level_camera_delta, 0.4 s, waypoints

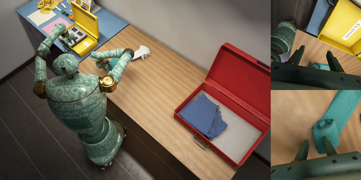R -386 1511 1158, 30 94 13, 86 -33 38, 42. L -677 1362 1304, 23 96 -13, 52 0 85, 66. Base. Camera 1533, -8 86 51, 100 9 0

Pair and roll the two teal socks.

R502506501500500500492 L500501501500500500500 B500500500
